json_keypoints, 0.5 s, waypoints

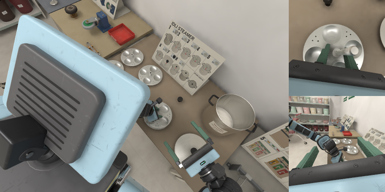R 353 -273 352, 39 92 -7, 89 -36 28, 110. L 483 -147 51, 43 -38 -82, -65 -76 1, 38. Base. Camera 207 -203 852, 36 22 -91, 55 -83 2
{"right": {"points": [306.2, -382.6, 360.2, 295.6, -249.2, 333.7, 411.3, -296.1, 370.1]}, "left": {"points": [431.1, -101.0, 148.6, 464.2, -168.8, 50.8, 502.1, -124.4, 50.3]}, "base": [0.0, 0.0, 0.000]}

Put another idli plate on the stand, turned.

{"right": {"points": [306.2, -382.6, 360.1, 295.6, -249.2, 333.7, 411.3, -296.1, 370.0]}, "left": {"points": [415.4, -85.9, 165.7, 444.1, -158.9, 68.1, 490.7, -104.3, 67.4]}, "base": [0.0, 0.2, 0.000]}
